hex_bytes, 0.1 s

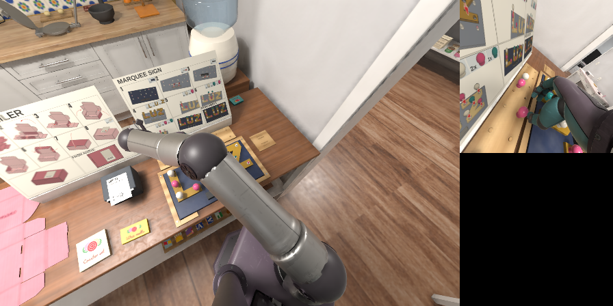R -198 638 413, 18 98 10, 86 -21 47, 32, tips 15 23 124, 24 71 126, 6 70 125, -10 40 66, -21 39 59. Base. Camera 718, 0 86 51, 100 0 0

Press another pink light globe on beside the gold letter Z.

7FF8027FC800800800A89800800800800800800800800800800800800800800800800800800
